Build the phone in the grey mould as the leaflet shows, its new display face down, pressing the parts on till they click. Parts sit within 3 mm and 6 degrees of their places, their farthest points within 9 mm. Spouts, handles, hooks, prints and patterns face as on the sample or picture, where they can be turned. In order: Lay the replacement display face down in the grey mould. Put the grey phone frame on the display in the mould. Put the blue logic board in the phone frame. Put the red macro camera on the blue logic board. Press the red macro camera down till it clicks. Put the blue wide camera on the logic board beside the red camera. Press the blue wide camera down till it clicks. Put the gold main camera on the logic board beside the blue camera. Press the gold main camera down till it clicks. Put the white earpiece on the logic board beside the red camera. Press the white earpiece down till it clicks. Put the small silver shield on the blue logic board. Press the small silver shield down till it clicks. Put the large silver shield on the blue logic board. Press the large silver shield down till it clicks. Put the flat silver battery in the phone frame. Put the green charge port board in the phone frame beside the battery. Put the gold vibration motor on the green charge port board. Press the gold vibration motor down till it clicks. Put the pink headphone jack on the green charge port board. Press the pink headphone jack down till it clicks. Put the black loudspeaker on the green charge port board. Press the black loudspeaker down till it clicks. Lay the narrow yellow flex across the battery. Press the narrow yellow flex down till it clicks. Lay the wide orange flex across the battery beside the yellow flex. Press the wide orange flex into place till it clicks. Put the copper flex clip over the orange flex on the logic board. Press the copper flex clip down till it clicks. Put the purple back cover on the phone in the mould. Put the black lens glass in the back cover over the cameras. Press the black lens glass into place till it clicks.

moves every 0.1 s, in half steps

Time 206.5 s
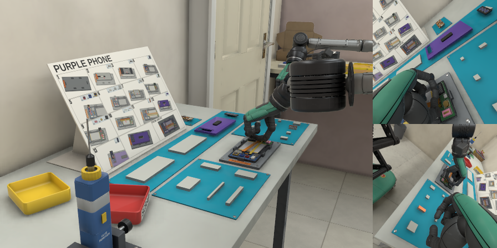C518 R592583566500600501452501412005t518532606i518561608m506543574r490540566l479539560e678533560 L554597513500600501591501459000t517459606i523451607m506455563r490457556l478458551e561534419

L491492487t501499499i497500500m500500501r499500500l501500500
L487492473i498500500m500501503r500501502l501501502
L481494459t501499499m500502504r500501504l501502503
L477498451i500501499m500501503r500501503l501501503
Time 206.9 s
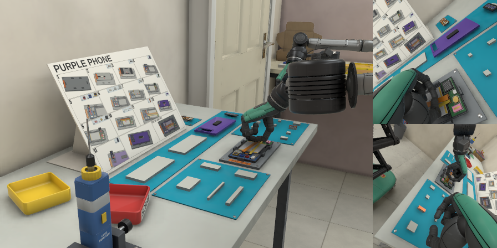C518 R592583566500600501452501412005t518532606i518561608m506543574r490540566l479539560e678533560 L551596507499600501591501460000t517460606i520449608m506456566r490458558l478460553e559534414

L480502458m500500502
L488504471m500500502r500500501
L494504486r500500501l500500501
hold
